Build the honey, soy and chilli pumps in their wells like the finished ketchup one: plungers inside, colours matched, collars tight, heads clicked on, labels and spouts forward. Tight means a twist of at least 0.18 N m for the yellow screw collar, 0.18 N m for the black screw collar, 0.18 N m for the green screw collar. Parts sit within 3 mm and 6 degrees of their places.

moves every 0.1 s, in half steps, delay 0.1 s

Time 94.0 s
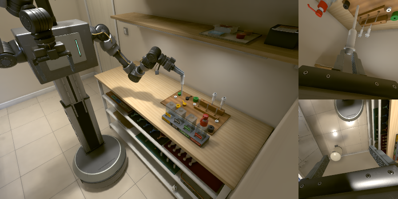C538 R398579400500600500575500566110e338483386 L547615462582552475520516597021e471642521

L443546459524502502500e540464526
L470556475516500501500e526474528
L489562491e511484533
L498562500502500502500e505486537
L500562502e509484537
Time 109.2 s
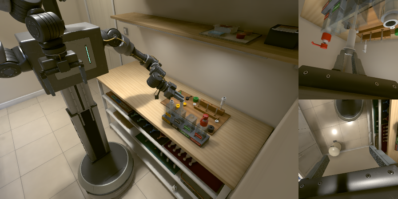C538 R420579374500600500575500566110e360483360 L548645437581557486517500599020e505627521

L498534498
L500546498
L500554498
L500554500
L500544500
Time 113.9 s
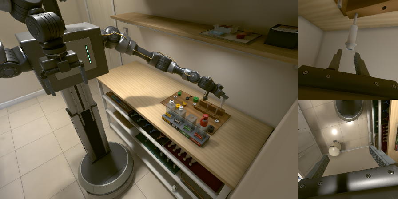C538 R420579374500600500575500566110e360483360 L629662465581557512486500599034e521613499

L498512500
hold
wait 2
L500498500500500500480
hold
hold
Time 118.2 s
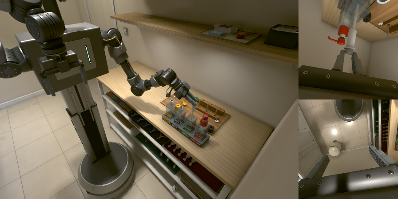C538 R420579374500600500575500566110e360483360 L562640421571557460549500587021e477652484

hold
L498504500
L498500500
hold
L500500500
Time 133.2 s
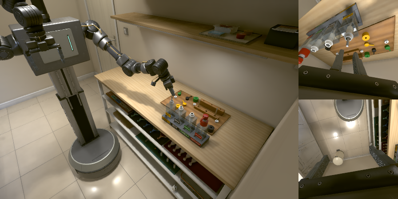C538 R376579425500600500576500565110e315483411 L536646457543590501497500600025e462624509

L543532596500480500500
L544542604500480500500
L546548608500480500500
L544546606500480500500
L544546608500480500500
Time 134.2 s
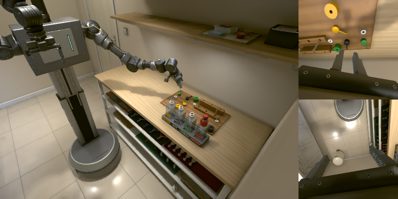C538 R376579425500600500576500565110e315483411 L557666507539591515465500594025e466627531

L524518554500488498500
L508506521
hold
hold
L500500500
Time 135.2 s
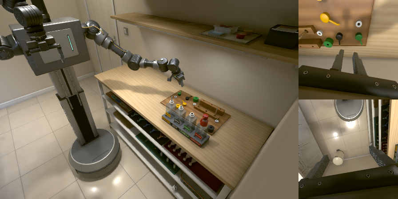C538 R376578424500600500576500565110e316483410 L562669516538591517459500591025e469625534

B533500500
B543500500
B552500500
B558500500
B564500500
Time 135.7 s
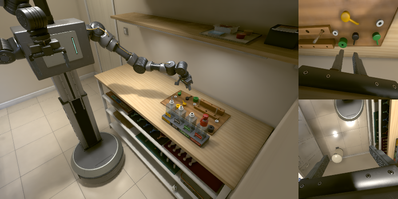C538 R392579406500600500576500565110e332483392 L578669497538591517459500591025e485625516

B566500500
B567500500
B566500500
B563500500
B559500500
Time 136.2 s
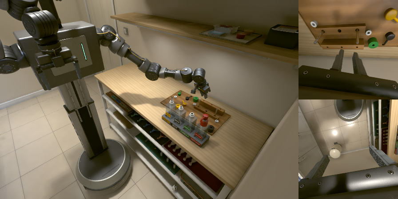C538 R413579381500600500576500565110e350483371 L599669473538591517459500591025e503625494

B553500500
B544500500
B533500500
B523500500
B512500500
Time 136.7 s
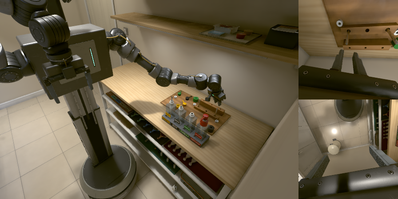C538 R430579362500600500576500565110e369483349 L615670454538591518459499591025e522625473

hold
hold
hold
hold
hold
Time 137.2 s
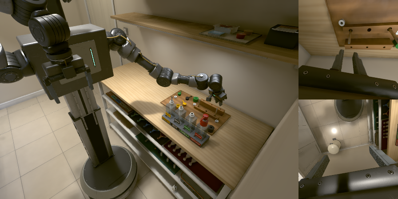C538 R429579362500600500576500565110e369483349 L615669454538591517459500591025e522625472

hold
hold
hold
L498502502
L500522500
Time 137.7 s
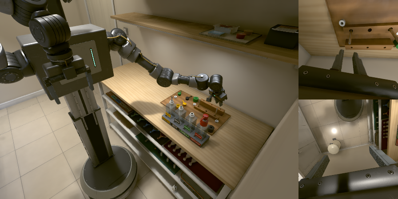C538 R430579362500600500576500565110e369483348 L615669454538591517459500591025e522625472

L502544500
L502560500
L500562500
L498552500
L498534500
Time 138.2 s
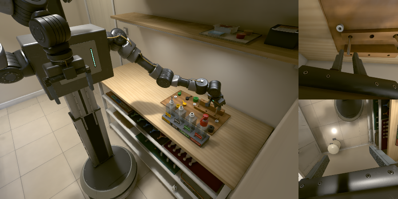C538 R430579362500600500576500565110e369483349 L616682454538591517459500591025e522626471

L498516500
hold
hold
hold
L500500500500500500475
hold
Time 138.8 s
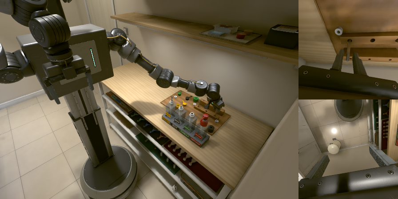C538 R430579362500600500576500565110e369483349 L616684454538591517459500591025e522626470

hold
hold
L500496500
L500478500
L500460500500500498500
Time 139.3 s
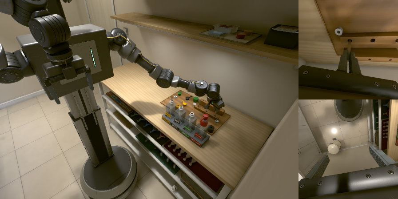C538 R430579362500600500576500565110e369483349 L616684454538591517459500591007e522626470

L498444500502504496500
L498438494506512494500
L492430475513524489500
L484424451519534485500
L474426426519538483500
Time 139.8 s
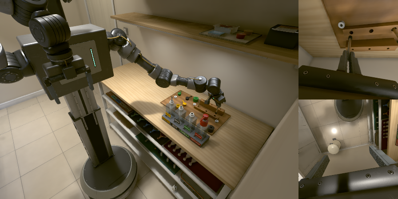C538 R430579362500600500576500565110e369483349 L615671452543588518466498594007e520628474

L467434409515534485500
L460444399509528489500
L458450396505524492500
L459458401498518498500
L465464413494512500500
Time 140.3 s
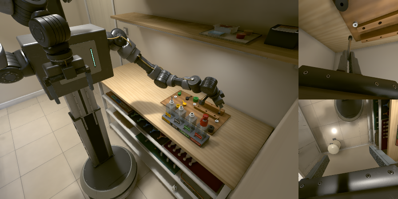C538 R430579362500600500576500565110e369483349 L607656430558581514492489599007e519629473

L476478444494506502500
hold
hold
hold
hold
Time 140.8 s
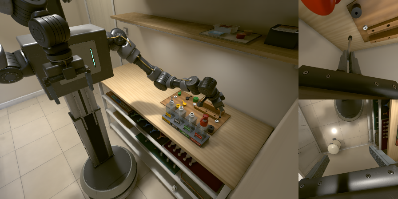C538 R430579362500600500576500565110e369483349 L602651418558581508497492600007e518629467

hold
B499500500
B491500500
B478500500
B462500500
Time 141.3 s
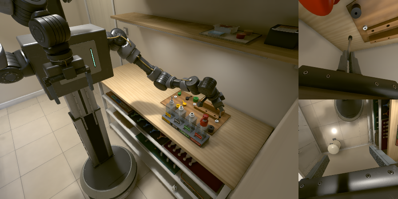C538 R430579362500600500576500565110e369483349 L602651419558581508497492600007e518629468

L491490509498500498500 B450500500
B444500500
B444500500
B450500500
B459500500
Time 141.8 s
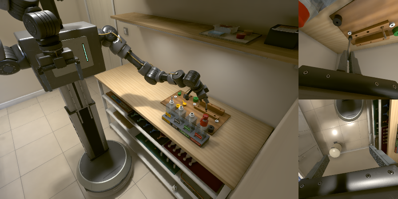C538 R411578383500600500576500565110e352483369 L584650440558581508497493600007e501629488

B474500500
hold
hold
hold
hold
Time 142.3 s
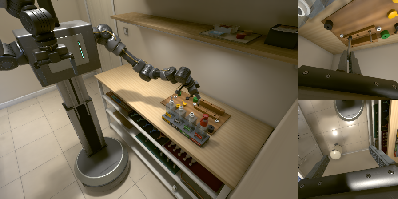C538 R405579391500600500576500565110e344483378 L577651448558581508497492600007e493629497

hold
hold
hold
hold
hold
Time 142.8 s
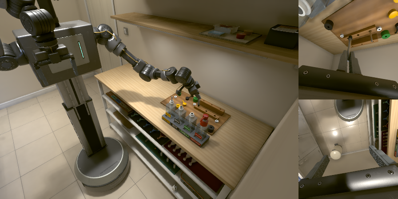C538 R404579391500600500576500565110e344483378 L577650448558581508497492600007e493629497

L483488467497500508500
L463470437495500516500
L447454412490504521500
L447450406490508521500
L453452412493506517500
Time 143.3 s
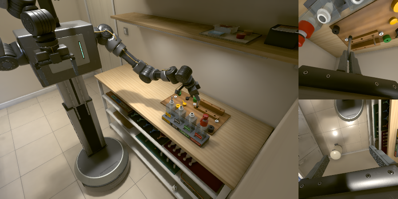C538 R405579391500600500576500565110e344483378 L571646438551586505499496600007e493627487

L459458427495504514500
L472478448497500508500
L480498466498498504500
L491506485
hold
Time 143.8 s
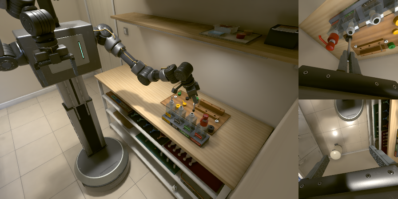C538 R405579391500600500576500565110e344483378 L562639421542591500501500600007e492622473

hold
L498500500
hold
L498502500
L498506502
L498510502
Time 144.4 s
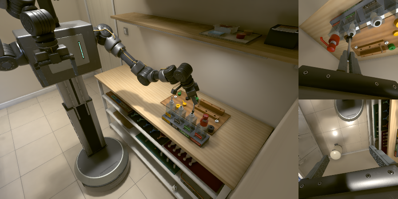C538 R405579391500600500576500565110e344483378 L562639421542591500501500600007e491623474

L496510504
L498510502
L498510502
L500510500
L498512500
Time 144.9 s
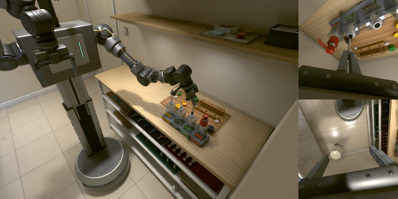C538 R405579391500600500576500565110e344483378 L561642421542591500501500600007e491624475

hold
L500506500
L500500500
hold
hold
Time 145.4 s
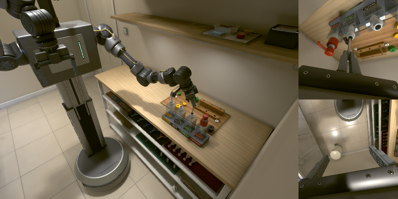C538 R405579391500600500576500565110e344483378 L561644421542591500501500600007e490625475

hold
L500524502
L500546502
L500564502
L500560500
L500548500
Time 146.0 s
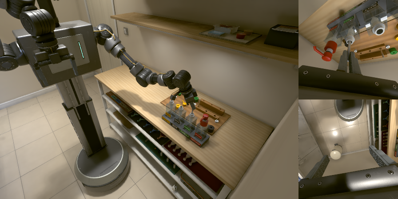C538 R405579391500600500576500565110e344483378 L561651421542591500501500600007e489627476

L500530500
L500514500
hold
hold
hold
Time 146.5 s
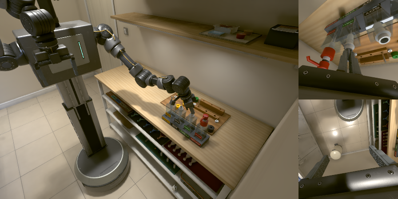C538 R405579391500600500576500565110e344483378 L561658421543590500501500600007e487629477

hold
L500502500500500502514
hold
hold
hold
L500482500
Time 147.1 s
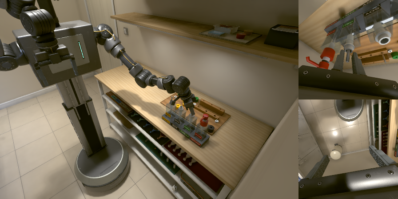C538 R405579391500600500576500565110e344483378 L561658421542591499501500600021e487629477

L498456502
L504436506500498498504
L509438513500494498500
L522462532500488500500
L536496559500484500500
